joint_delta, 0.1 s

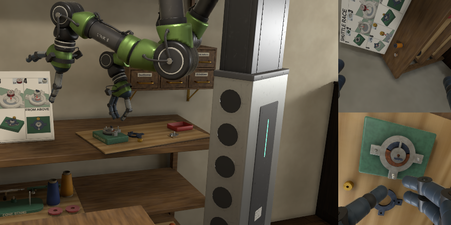R joints -12 22 56 6 -112 11, 518 -120 103, 8 0 -100, 100 3 8, 19, tips 0 -18 144, 12 18 146, -12 19 145. L joints 18 -17 130 3 -104 -17, 450 300 310, 77 0 -64, -64 0 -77, 126, tips 0 75 145, 12 -74 147, -12 -74 147. Torso joints 815. Base. Camera -605 1053 512, 58 -78 -23, -80 -60 5

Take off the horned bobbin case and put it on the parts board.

R519533430715594832505t500496501i500502501m500502501 L499500500500500500500i500500500m500500500 B500500500
